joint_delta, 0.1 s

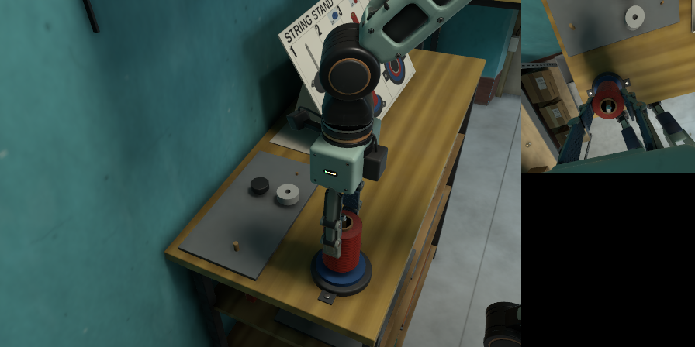R joints -11 28 -2 109 1 43 21, 491 76 104, 1 0 -100, -21 -98 0, 57. Torso joints 360. Camera 413 554 643, 29 -70 -66, -95 -31 -9

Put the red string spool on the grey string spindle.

R500509500503500488499492
